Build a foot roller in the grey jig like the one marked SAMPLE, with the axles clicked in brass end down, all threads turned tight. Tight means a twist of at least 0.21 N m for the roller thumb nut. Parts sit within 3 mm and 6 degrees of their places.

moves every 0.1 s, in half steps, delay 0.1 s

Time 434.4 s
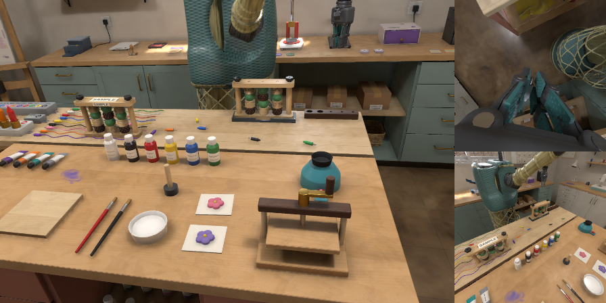C530 R619595637500600500437500578011e536501558

R498500500 B500500458
B500500451
R498498500 B500500445
R498498500 B500500438
B500500432
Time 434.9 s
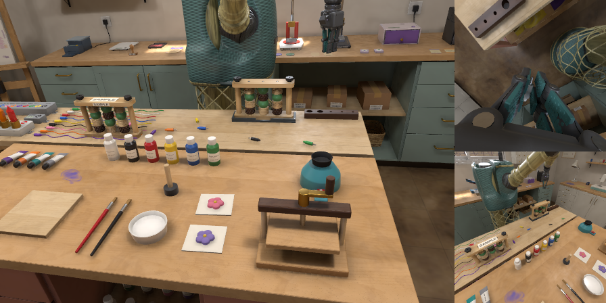C530 R601595618500600501452500588011e508502555

B500500428
B500500424
R500500502498502500500 B500500421
B500500419
R500498502 B500500417
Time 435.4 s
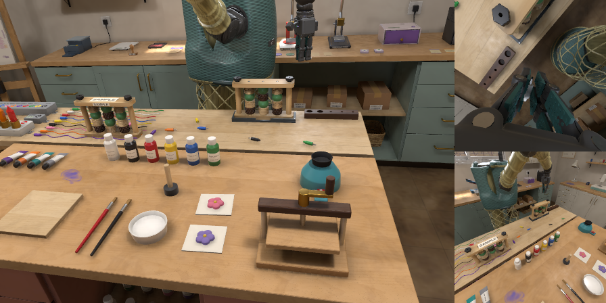C530 R568595597500600500480500598011e463501562

B500500417
B500500418
B500500420
B500500422
B500500426
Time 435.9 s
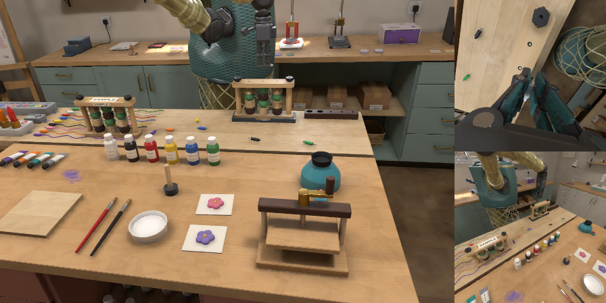C530 R527595585500600500510500599011e416501584

B500500431
B500500436
B500500441
B500500448
B500500456
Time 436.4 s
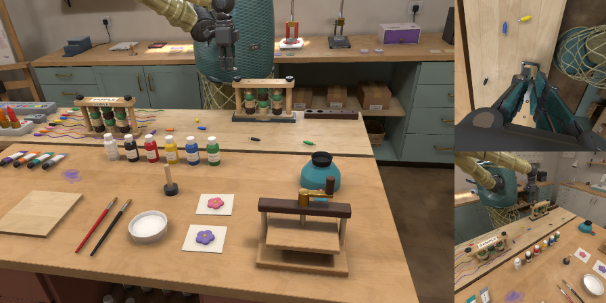C530 R493595585500600500534500594011e384501613

R504500500 B500500464
B500500472
B500500480
R502500498500498500500 B500500489
R504500498
